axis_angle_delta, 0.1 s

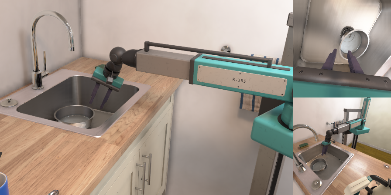R 347 -782 127, 14 -39 -91, 62 -68 39, 41. Camera 1121 375 787, -62 -67 -41, -74 67 5

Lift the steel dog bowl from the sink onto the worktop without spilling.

position: 0.0 -0.1 -0.3
